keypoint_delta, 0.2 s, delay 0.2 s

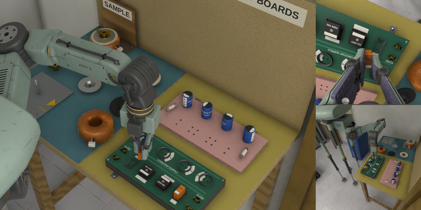R -40 926 755, 1 100 0, -94 0 33, 12. Base. Camera 1008, 0 71 70, 100 0 0

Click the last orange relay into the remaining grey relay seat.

R473510494486501497514501501 B500500500
